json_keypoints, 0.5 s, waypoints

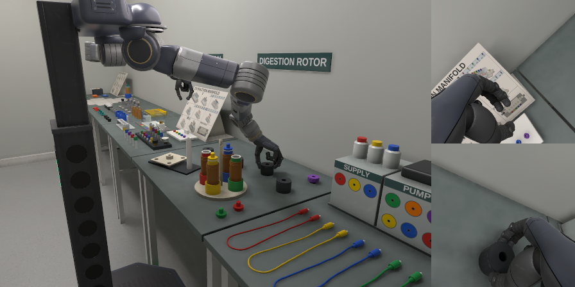R 557 -180 816, 1 0 -100, 92 -38 0, 44, tips 15 18 124, 24 77 125, 6 77 124, -10 40 61, -21 40 55. L 453 379 1032, 0 0 -100, -99 15 0, 23, tips 15 -28 124, 24 -66 125, 6 -66 125, -10 -40 66, -22 -39 60. Base. Camera -173 -1045 1245, 47 83 -29, 87 -50 -1
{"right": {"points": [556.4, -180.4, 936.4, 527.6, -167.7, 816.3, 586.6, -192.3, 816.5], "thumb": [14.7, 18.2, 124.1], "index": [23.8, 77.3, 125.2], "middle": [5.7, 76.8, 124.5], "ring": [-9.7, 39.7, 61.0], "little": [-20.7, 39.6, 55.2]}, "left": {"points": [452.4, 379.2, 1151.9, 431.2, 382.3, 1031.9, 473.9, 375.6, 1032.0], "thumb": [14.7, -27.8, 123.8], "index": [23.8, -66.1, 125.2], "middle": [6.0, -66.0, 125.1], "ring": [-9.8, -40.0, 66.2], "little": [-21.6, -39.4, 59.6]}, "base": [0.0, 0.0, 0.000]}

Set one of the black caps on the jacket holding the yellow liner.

{"right": {"points": [556.2, -180.6, 1016.1, 534.1, -170.9, 896.0, 579.2, -189.7, 896.2], "thumb": [17.2, 45.7, 116.7], "index": [22.0, 62.8, 122.4], "middle": [5.8, 63.2, 120.7], "ring": [-9.6, 40.6, 57.7], "little": [-21.0, 40.7, 52.1]}, "left": {"points": [452.6, 378.8, 1152.1, 431.6, 381.9, 1032.0, 474.0, 375.3, 1032.1], "thumb": [14.8, -27.8, 123.8], "index": [23.8, -65.4, 125.2], "middle": [6.0, -66.1, 125.1], "ring": [-9.9, -39.9, 66.2], "little": [-21.4, -39.5, 59.7]}}
